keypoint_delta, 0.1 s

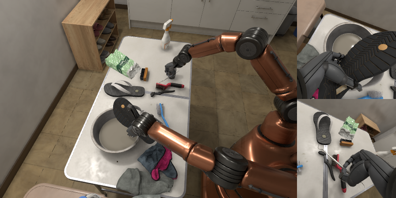R 133 798 788, 2 98 -22, -56 20 81, 0, tips 15 27 90, 16 39 91, 6 38 54, -8 36 48. L -52 783 461, 15 60 79, 61 -68 40, 81, tips 11 9 103, 17 -89 104, 3 -85 105, -11 -83 102. Camera 947, 1 79 61, 100 -1 0

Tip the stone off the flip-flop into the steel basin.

R500500500t499503498i501496496m500500500r500500500 L499513493484472508511472528t500475503i500515504m501510500r500504501
